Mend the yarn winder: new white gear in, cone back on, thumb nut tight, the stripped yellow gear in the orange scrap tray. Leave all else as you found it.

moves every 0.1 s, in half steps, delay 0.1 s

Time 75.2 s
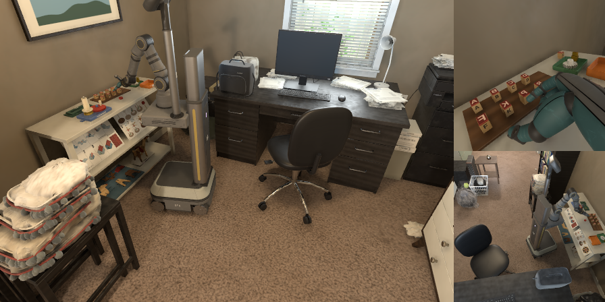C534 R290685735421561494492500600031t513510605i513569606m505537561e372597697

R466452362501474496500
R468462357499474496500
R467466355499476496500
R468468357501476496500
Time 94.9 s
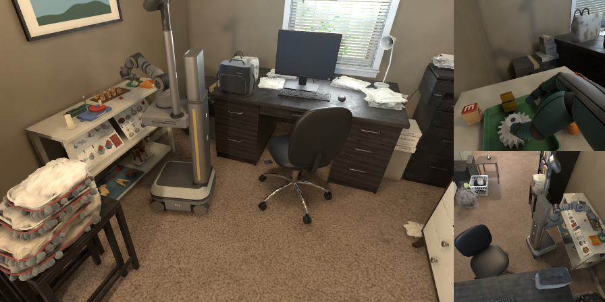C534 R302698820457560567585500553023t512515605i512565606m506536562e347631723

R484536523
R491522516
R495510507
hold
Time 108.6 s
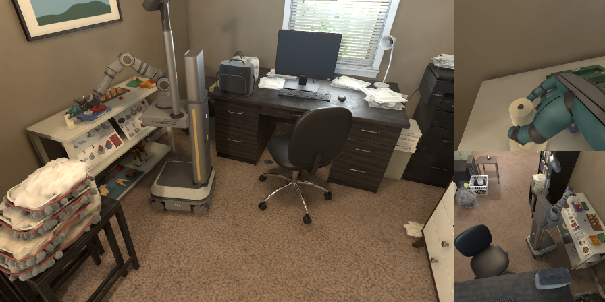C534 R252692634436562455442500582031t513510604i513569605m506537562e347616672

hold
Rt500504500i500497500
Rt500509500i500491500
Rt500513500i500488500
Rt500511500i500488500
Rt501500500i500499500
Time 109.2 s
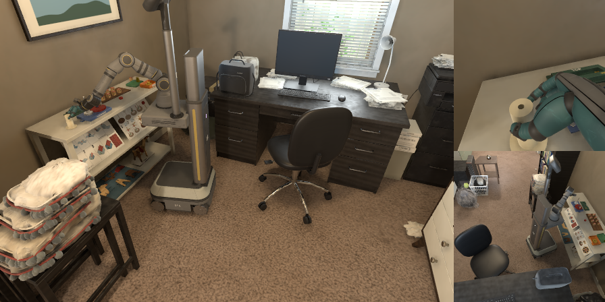C534 R252693634436562455442500582019t513517604i513561605m506537562e346616672

Rt501503499i501496499m500500498
Rt500506498i501494498m500500497
Rt500506499
Rt500508499i501492499m500500497
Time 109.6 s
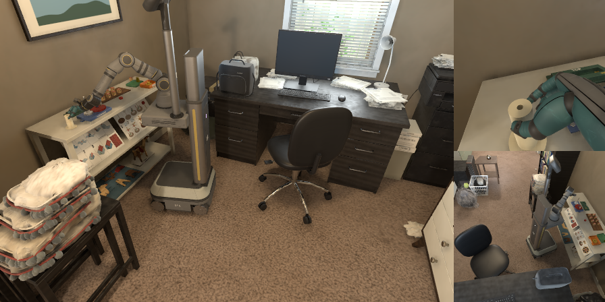C534 R252693634436562455442500582018t513518604i513559605m506537561e346616672

R500494502
R500474502m500500497
R500448502t501508498
R501412506500502500500
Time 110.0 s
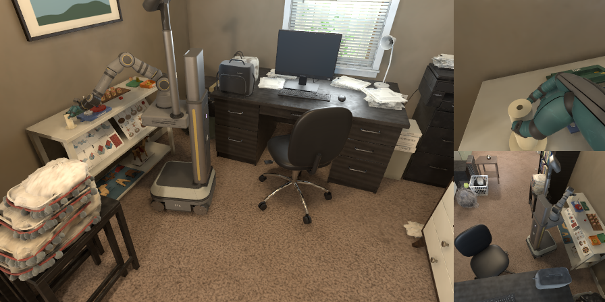C534 R252692634436562455442500582017t512518604i513559605m506537557e347615672

R504386511500506500500t501508499i501492498m500500498
R511366529498512500500
R520362547498516500500
R533374576500518500500m500500498
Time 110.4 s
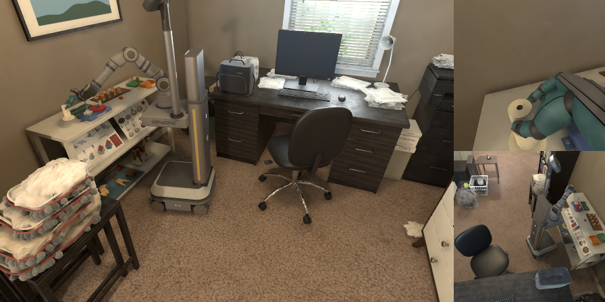C534 R252674636434562457445500583017t512518604i513559605m506537555e354607675

R541394599500518500500
R547420612500518500500
R548442614500516500500
R542466604502512500500
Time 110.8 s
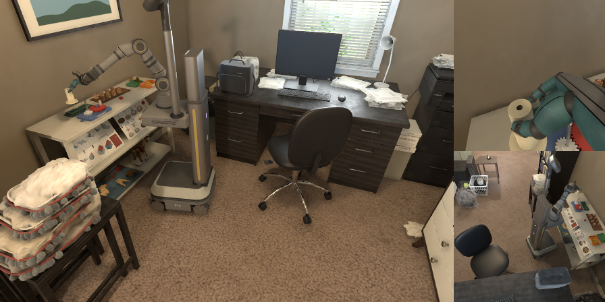C534 R259654651430561464454500589017t512518605i513559605m506537553e369597681

R535484589502510500500
R523508563
R514524536
R505524515
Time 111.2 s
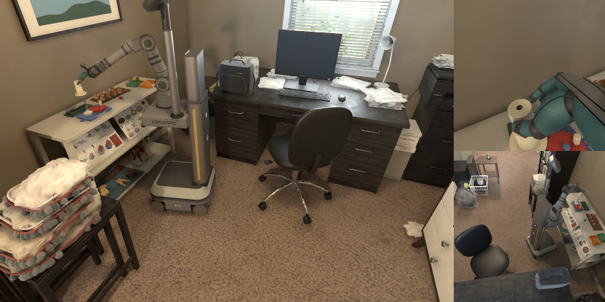C534 R266649667428561469460500592017t512518605i513559605m506537553e380594684

hold
hold
hold
hold
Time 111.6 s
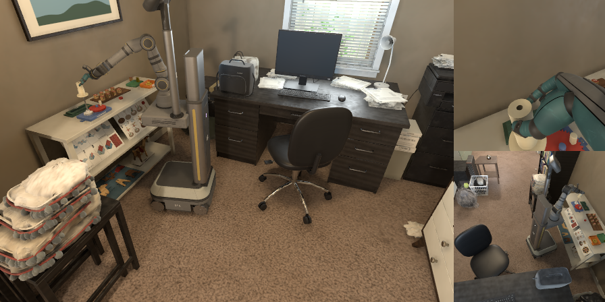C534 R266653669428562469460500592017t512518605i513559605m506537553e379594684

R500504502
R500508502
R500512502
R500512502
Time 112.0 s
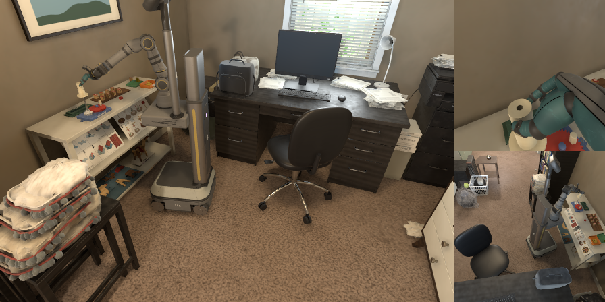C534 R266653669428562469460500592017t512518605i513559605m506537553e379594684

R500514502
R500514502
hold
hold
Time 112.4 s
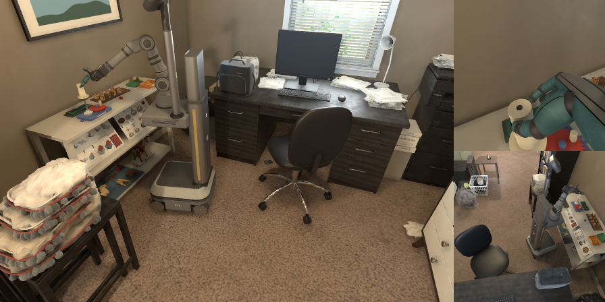C534 R267656669428562469460500592017t512518605i513559605m506537553e378594684

hold
R498514502
R498530502
R499544504
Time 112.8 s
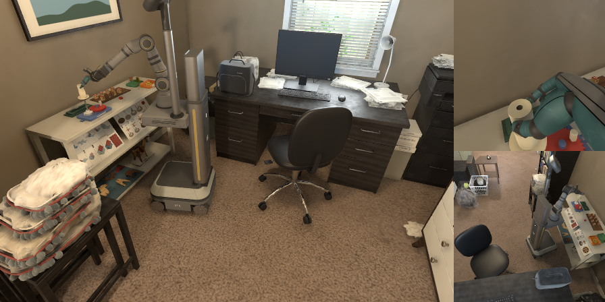C534 R267657669428562469460500592017t512518605i513559605m506537553e378594684

R499546504
R499548504
R500548502
R500548500
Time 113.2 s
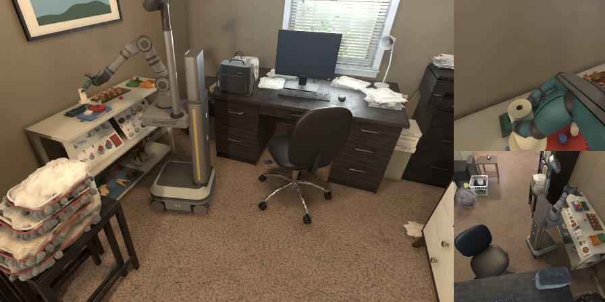C534 R266665670428562469460500592017t513518605i513559605m506537553e373595684

R500546500
R500546502
R500544502t502509498m500501499
R500538502
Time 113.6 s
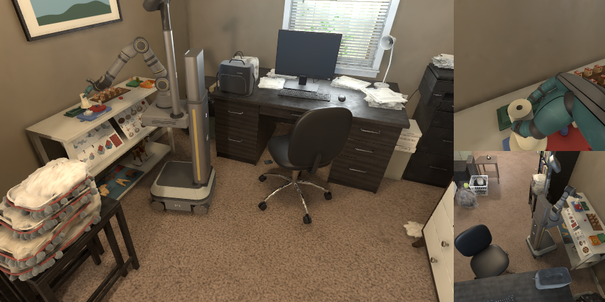C534 R266673670428562469460500592017t513518605i513559605m506537553e368597684

R498528500
R498518502
hold
R500502502
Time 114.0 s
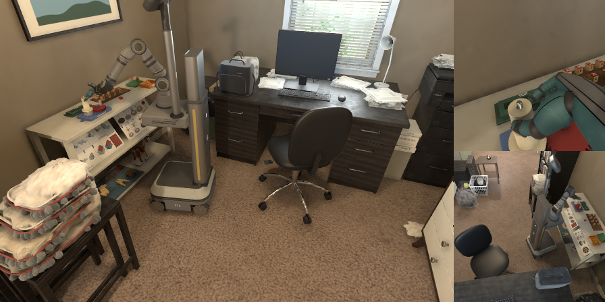C534 R266679670428562469460500592017t513519604i513559605m506538552e365599683

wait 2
Rt500504499i500496499
Rt499500500i500499500
R498498502t500499500i500501500
R500496502t500499500i500502500
R503492504t500498500i500502500
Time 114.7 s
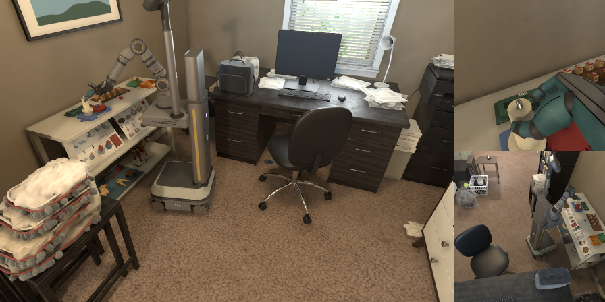C534 R266679670428562469460500592020t513517604i513560605m506538552e365599683

R509486505t500497500i500503500
R515480508t500494500i500506500m500499504
R525470514m500498506
R542456533508498501500t500497500m500499507
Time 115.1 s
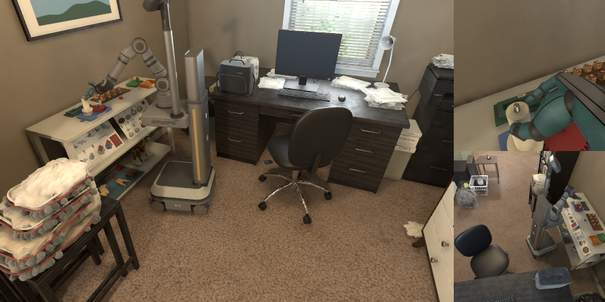C534 R268677670428562469460500592026t513513604i513565605m506537554e367598684

R556446557520492497500m500500505
R560460593530488487500m500500504
R553488621534486474500
R540518639536482463500
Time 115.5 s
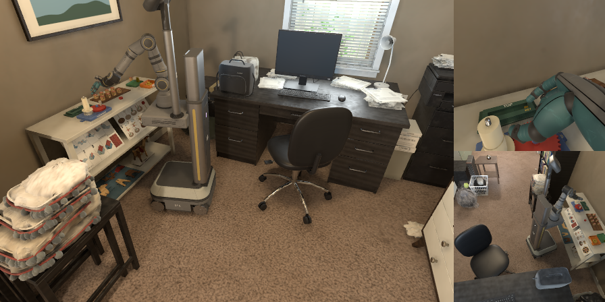C534 R278669682432568474456490589028t513511604i513567605m506536561e380593685

R532532643537476457500
R531538645537470455500
R530540643535464456500
R529540645534460460500
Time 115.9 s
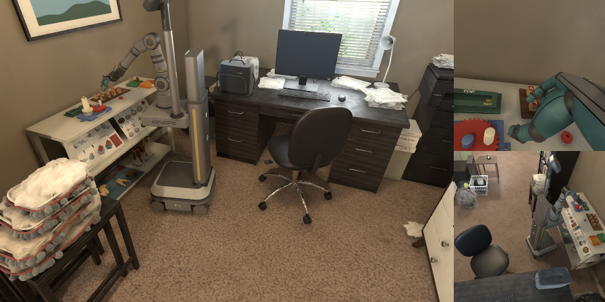C534 R285675707455588482439484578028t513511604i513567605m506536562e386592688

R528542641532458462500
R529550635530458464500
R527558623527462467500
R521566600519466470500
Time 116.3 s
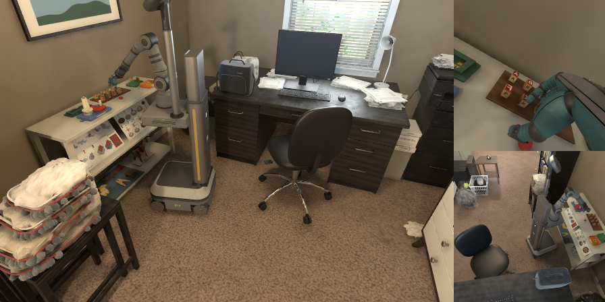C534 R291684732480598492419488557028t513511604i513567605m506536562e380594694

R514570573514472473500
R507568541510478478500
R502558522507484483500
R499536508
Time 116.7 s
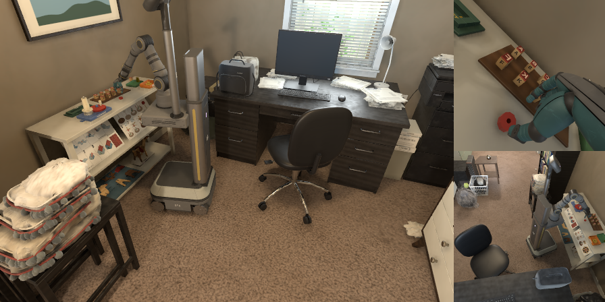C534 R294696745497600499409498541028t513511604i513567605m506536562e370598702

R499516504501496496500
R500502500
hold
hold
hold
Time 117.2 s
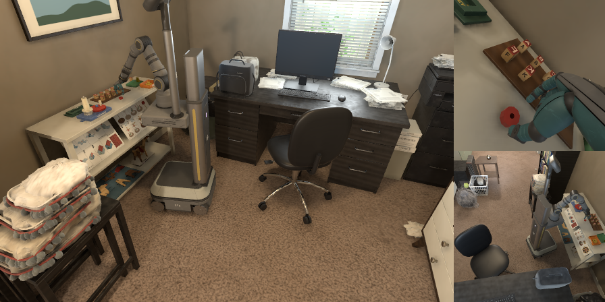C534 R294699745500600500408500539028t513511604i513567605m506536562e367600704

hold
R498500498
hold
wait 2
R500520502
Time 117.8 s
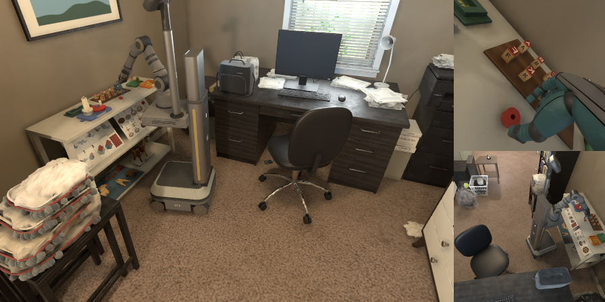C534 R294699745500600500408500539028t513511604i513567605m506536562e367600704

R500538502
R500550502
R498540502
R498524500
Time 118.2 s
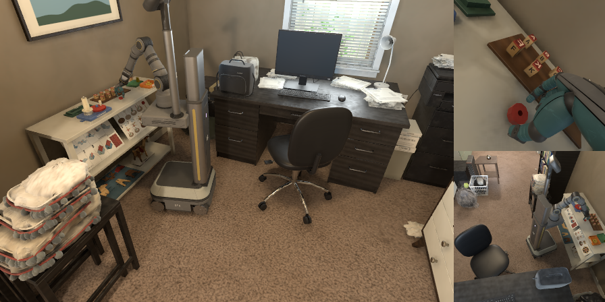C534 R294706745500600500408500539028t513511604i513567605m506536562e367602710

R498510500
hold
hold
hold
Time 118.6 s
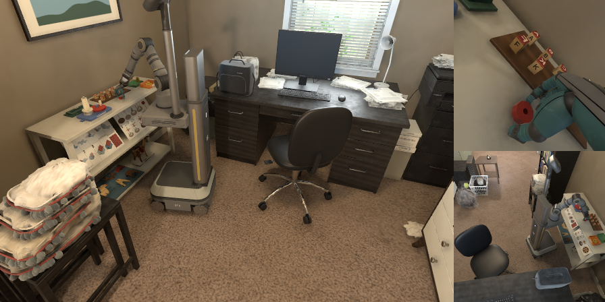C534 R294708745500600500408500539028t513511604i513567605m506536562e368604714

Rt499506500i500494500
R500500500500498500500t499512500i500489500
Rt500512500i500488500
R500500500500500500500t500511500i500495500
Rt500500499
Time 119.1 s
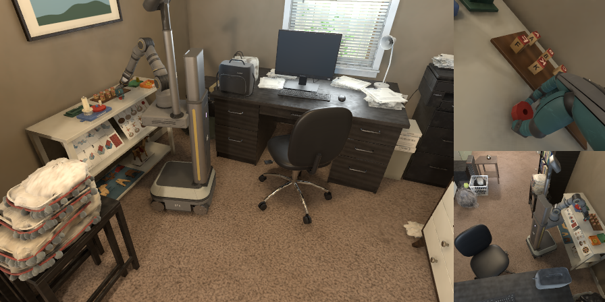C534 R294708745500600500408500538016t512519605i512559606m506536562e368604715

Rt500504498i501493498m500500499
Rt501505498i502490497m500500497
Rt501507499
Rt501509499i501492499m500500497
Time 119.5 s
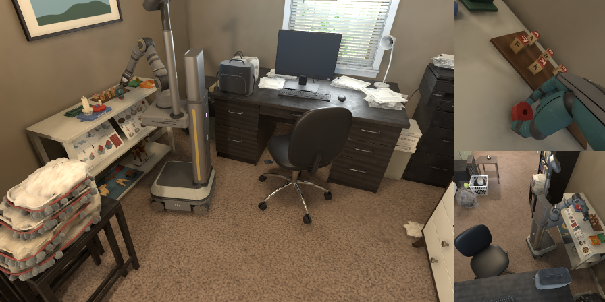C534 R294708745500600500408500539016t513518604i513557605m506536560e368604715

R500496500m500500497
R500478502
R500452500500498500500m500500497
R495416493500492500500
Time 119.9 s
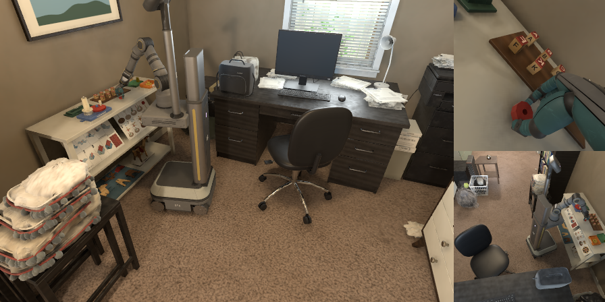C534 R294706745500600500408500539015t513519605i513558606m506536557e368604713

R491392481500484500500
R485378458500474500500t500508498i501491498m500501498
R476380433500466498500
R466394406500458498500
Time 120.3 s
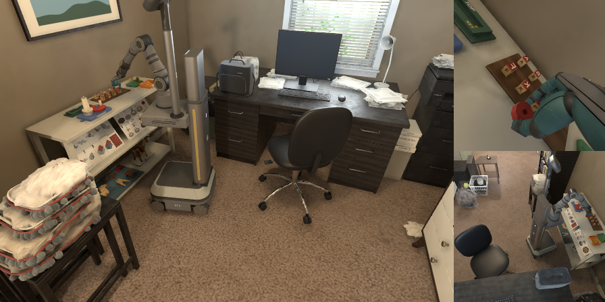C534 R292687741499600500404499528015t513519604i513558606m506537554e370598700

R459412389500450498500
R452434374500446500500
R449448367500442500500
R448462361500442500500
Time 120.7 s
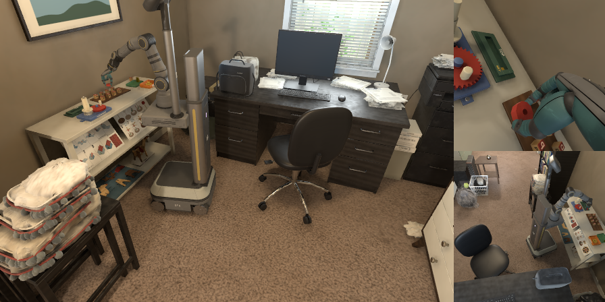C534 R285672721500600500400500498016t513519604i513558606m506537553e376595694

R448468361500442500500
R448474359498444500500
R448476359498448500500e456514481
R449476367498454500500e454518477
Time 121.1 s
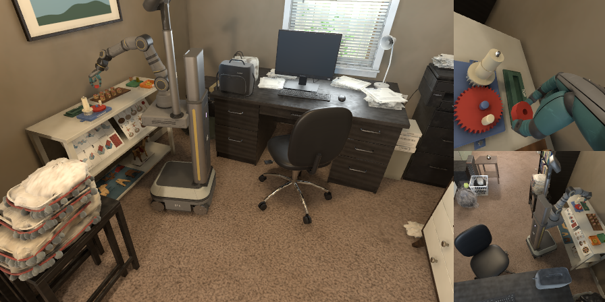C534 R275666696500600500407500464016t513519604i513558606m506537553e372596692

R455480378498462500500
R460490397498472500500
R470504416498480500500
R478520445500486502500
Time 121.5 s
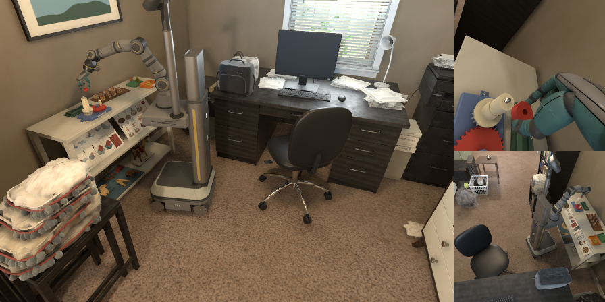C534 R267663674501600500417501444016t513519604i513558606m506537553e364599688

R489528469
R494522491
R500512498498498500500
hold
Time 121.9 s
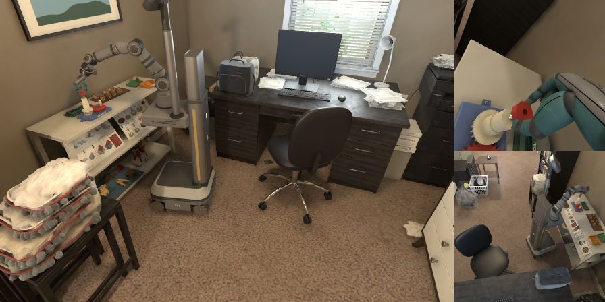C534 R265668669500600500420500440016t513519604i513558606m506537553e360601686

hold
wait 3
R501498504
hold
hold
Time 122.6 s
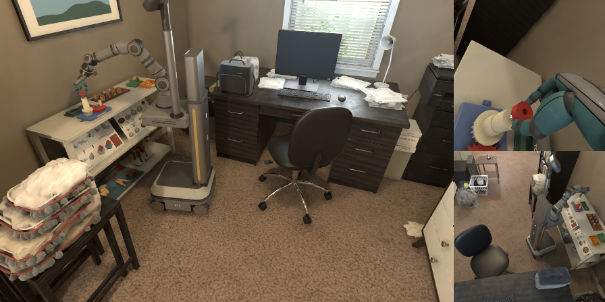C534 R265668669500600500421500439016t513519604i513558606m506537553e360602687

hold
R498506500
R496510501
R496514501t499508499m500501499
R498514502
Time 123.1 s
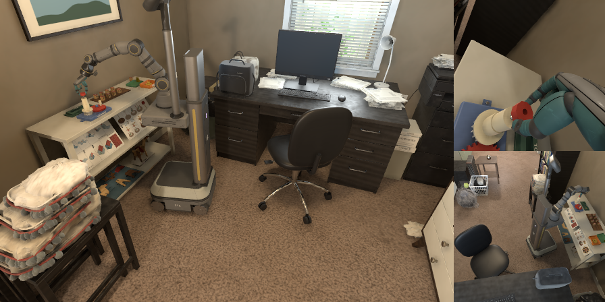C534 R265669669500600500421500439016t513519604i513558606m506537553e360602687

R500514502
R500514502
R500510500
hold
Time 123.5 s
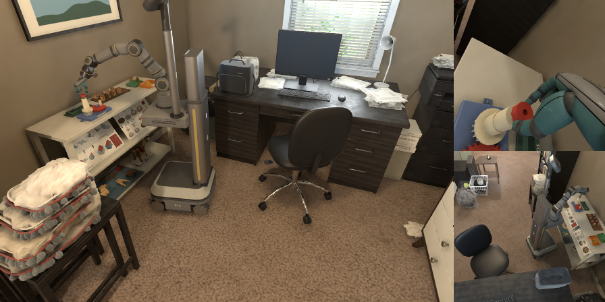C534 R265671669500600500421500439016t512519605i513558606m506538552e359602687

hold
R500500502500518500500
R500500502500538500500
R500502502500566500500
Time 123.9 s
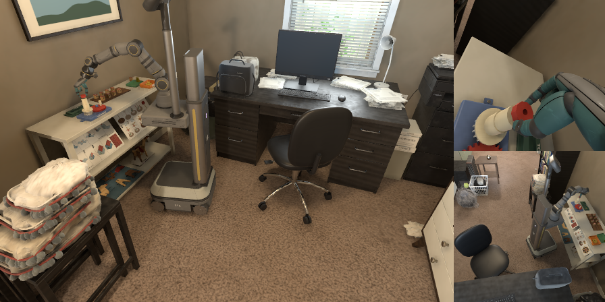C534 R265672669500600500419500441016t511519605i513558606m506538552e359602687

R500502502502586500500
R500502502500598498500
R500502502500602500500
R500504502500602500500t502507498
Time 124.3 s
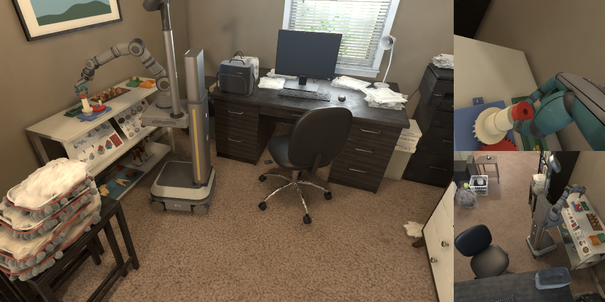C534 R265672669501600500401501484016t511520605i513558606m506538552e364600679

R500502502502596502500e505530400
R500500502502568502500
R500500500
hold
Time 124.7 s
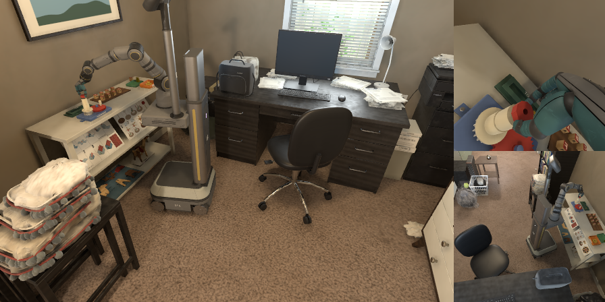C534 R265672669500600499408500539016t511520604i513558606m506538552e366603663

hold
hold
R502498502500502500500t501504500i500495499
R500496502t500499500i500499500
R484498501500496500500i500501500
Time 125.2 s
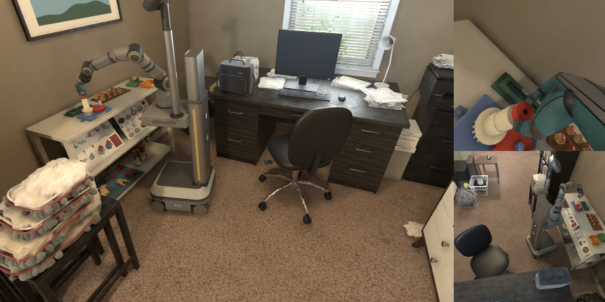C534 R265672669500600500410500543016t511519604i513558606m506538552e366604662

R463500498500490500500t500498500i500501500
R453500498500486500500t500498500i500502500
R453500500500486500500i500503500
R461500509500486500500t502504500i500506500m500499504
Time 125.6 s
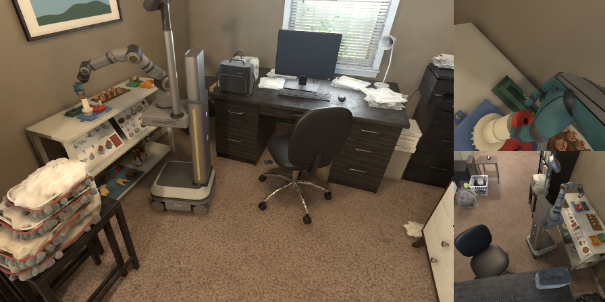C534 R261672668500600500408500539028t510509605i512560606m506538552e362606662

R469500519500486500500m500499505
R481500530500486500500t498507499m500500505
R492500536500484500500t495507499m499500505
R504500538500484500500t491508499m499500504
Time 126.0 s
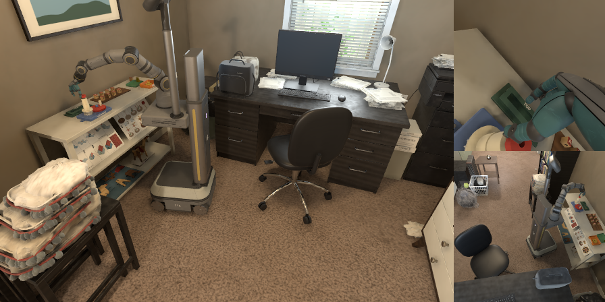C534 R255672669500600500405500532031t520508605i512566606m506537557e357608665

R516500536500484500500t490505500m500499504
R528500522500484500500t487498500
R532500507500484500500t490494501
R531502491500484500500t493491501
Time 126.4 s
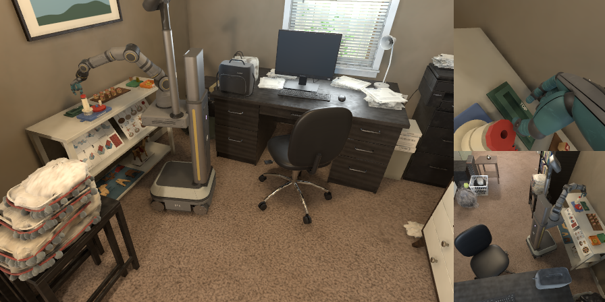C534 R257672674500600500403500523017t513521603i512566606m505537562e359605670

R527502481500484500500t497489501
R520500472500486500500t501490501
R509498468500486500500t503493500
R494498466500486500500t505496500
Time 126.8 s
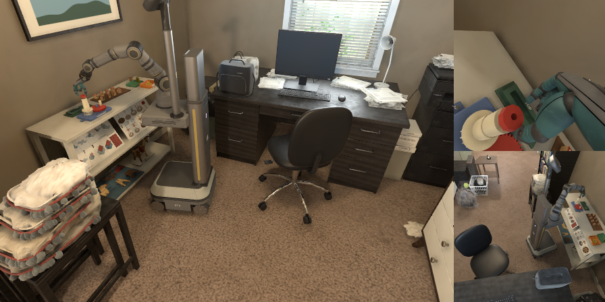C534 R261672672500600500401500514027t505512604i512566606m505536562e363602672

R485500470500486500500t507498500
R474500478498486500500t508501501
R470500489498486500500t508505501
R468500501500486500500t506508501
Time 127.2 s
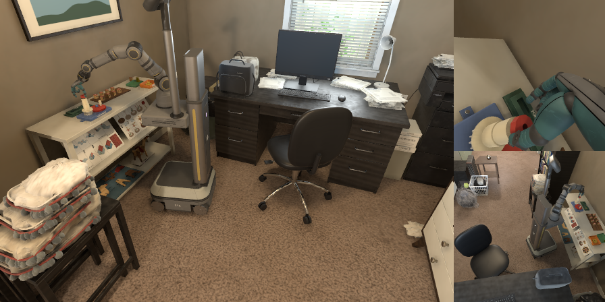C534 R260672666500600500400500505036t510503604i512566606m505536562e361603672

R470500513500486500500t503511500
R478500524500486500500t499512500
R487500533500486500500t496511500
R500500536500486500500
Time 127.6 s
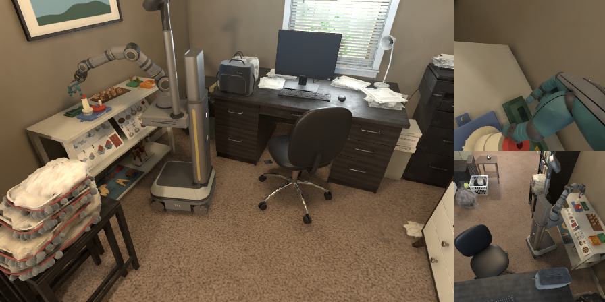C534 R255672666500600500400500496029t521509604i512566606m505536562e357605674

R512500534500486500500t491502500
R524502524500484500500t489496500
R533502513500484500500t490491500
R535502500500484500500t493488501
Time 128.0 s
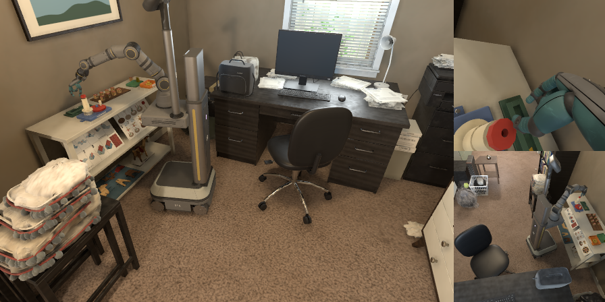C534 R256672671500600500401500488015t515524603i512566606m505536562e357604678

R532502486500486500500t498485501
R524502476500486500500t501486501
R515502467500486500500t505489501
R502500465500486500500t507494501
